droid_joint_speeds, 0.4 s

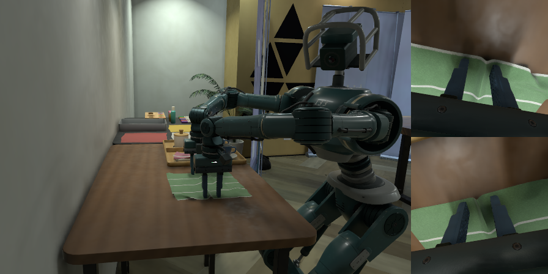R joints 96 23 -102 83 -84 81 -30, 509 -86 813, 0 0 -100, -100 1 0, 32. L joints 97 31 -102 89 -84 81 -33, 502 134 813, -1 0 -100, 100 1 -1, 31. Torso joints 262. Base. Camera 693 1033 1185, -18 -96 -21, -98 18 2

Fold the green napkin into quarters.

[0.00, 0.00, 0.00, 0.00, 0.00, -0.01, 0.00, 0.76, 0.00, 0.01, 0.00, 0.03, -0.02, -0.02, 0.02, 0.75, 0.000, 0.000, 0.000, 0.000]
